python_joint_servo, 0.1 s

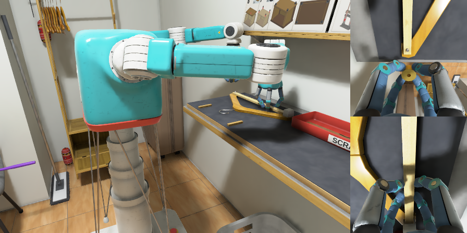R joints 78 46 -66 81 -95 88 -86, 544 -203 38, 2 3 -100, 73 -69 0, 23, tips 0 -17 123, 19 0 122, 0 20 122, -16 0 122. L joints 92 22 -67 64 -92 95 -73, 535 36 96, 0 0 -100, -68 -74 0, 19, tips 0 17 122, 16 0 123, 0 -16 123, -16 0 123. Torso joints 385. Base. Camera -103 -923 366, 32 87 -37, 93 -36 -5
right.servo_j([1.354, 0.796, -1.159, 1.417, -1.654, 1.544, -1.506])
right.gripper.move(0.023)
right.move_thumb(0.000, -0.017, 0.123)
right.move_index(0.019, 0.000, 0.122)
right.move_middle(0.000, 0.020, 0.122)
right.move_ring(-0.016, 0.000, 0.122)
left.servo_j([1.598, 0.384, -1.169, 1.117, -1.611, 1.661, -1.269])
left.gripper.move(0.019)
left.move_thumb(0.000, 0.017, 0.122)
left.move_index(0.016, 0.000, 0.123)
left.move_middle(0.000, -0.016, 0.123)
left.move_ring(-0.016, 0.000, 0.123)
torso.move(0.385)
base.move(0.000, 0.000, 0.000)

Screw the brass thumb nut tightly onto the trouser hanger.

right.servo_j([1.353, 0.796, -1.158, 1.417, -1.654, 1.542, -1.507])
right.gripper.move(0.008)
right.move_thumb(0.000, -0.001, 0.114)
right.move_index(-0.003, -0.001, 0.110)
right.move_middle(0.002, -0.002, 0.111)
right.move_ring(0.003, -0.001, 0.110)
left.servo_j([1.598, 0.301, -1.189, 1.025, -1.631, 1.627, -1.283])
left.gripper.move(0.004)
left.move_thumb(0.000, 0.001, 0.113)
left.move_index(-0.006, 0.004, 0.109)
left.move_middle(0.002, 0.006, 0.110)
left.move_ring(0.006, 0.005, 0.110)
